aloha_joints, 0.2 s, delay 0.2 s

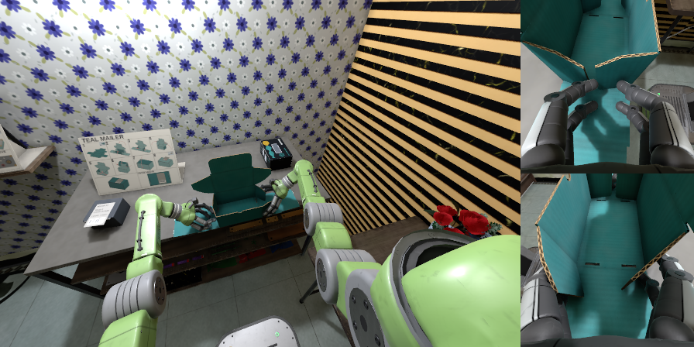R joints 18 32 28 21 90 -124 22, 593 -173 829, -4 76 -64, 100 7 2, 126, tips 18 -66 148, 18 77 145, -18 57 148, -18 -60 150. L joints 7 6 58 25 81 -111 33, 575 79 833, 5 -70 -71, -100 -7 0, 26, tips 18 21 146, 18 -21 147, -18 -22 146, -18 22 146. Torso joints 677. Base. Camera 106 -21 1528, 69 -20 -70, -28 -96 0
[0.117, 0.100, 1.007, 0.444, 1.409, -1.938, 0.581, 0.20, 0.018, 0.021, 0.146, 0.018, -0.021, 0.147, -0.018, -0.022, 0.146, -0.018, 0.022, 0.146, 0.310, 0.567, 0.489, 0.369, 1.574, -2.172, 0.385, 1.00, 0.018, -0.066, 0.148, 0.018, 0.077, 0.145, -0.018, 0.057, 0.148, -0.018, -0.060, 0.150, 0.677, 0.000, 0.000, 0.000]

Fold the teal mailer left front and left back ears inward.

[0.037, 0.112, 0.987, 0.452, 1.369, -1.851, 0.601, 0.33, 0.019, 0.024, 0.147, 0.018, -0.034, 0.149, -0.018, -0.022, 0.147, -0.018, 0.022, 0.147, 0.298, 0.620, 0.408, 0.342, 1.551, -2.169, 0.337, 0.90, 0.018, -0.063, 0.149, 0.018, 0.063, 0.150, -0.018, 0.055, 0.150, -0.018, -0.059, 0.151, 0.676, 0.000, 0.000, 0.000]
